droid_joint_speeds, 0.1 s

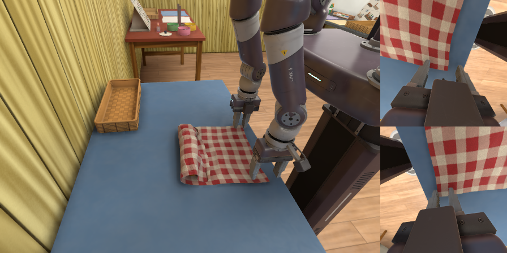R joints -22 39 66 101 1 -26 -68, 213 -127 26, 1 0 -100, 100 0 1, 26. L joints -26 35 69 98 0 -22 -64, 212 114 29, 0 0 -100, -100 0 0, 66. Torso joints 835. Base. Camera 491 468 509, -11 -77 -63, -99 12 3

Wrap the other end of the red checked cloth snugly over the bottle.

[-0.08, 0.08, -0.01, -0.09, 0.00, 0.02, 0.07, 0.73, 0.06, 0.09, -0.02, -0.09, -0.04, 0.03, -0.04, 0.72, 0.000, 0.000, 0.000, 0.00]
